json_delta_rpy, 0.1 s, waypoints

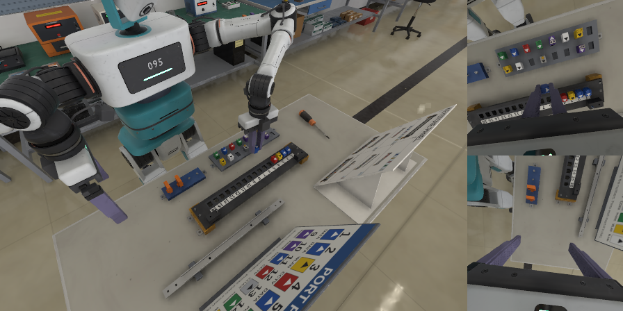R 365 -298 248, 0 0 -100, 99 -12 0, 128. L 423 168 97, 0 0 -100, 24 97 0, 21. Base. Camera 750 -260 679, -47 45 -76, 70 71 -1

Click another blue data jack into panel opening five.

{"right": {"position": {"x": -0.1, "y": 0.2, "z": -0.1}, "rotation": {"roll": -0.1, "pitch": 0.0, "yaw": 0.3}}, "left": {"position": {"x": 21.2, "y": 7.2, "z": 0.0}, "rotation": {"roll": 0.1, "pitch": -0.5, "yaw": -24.5}, "grip": 0.00}, "base": {"forward": -0.5, "left": 0.1, "turn_left": 0.0}}
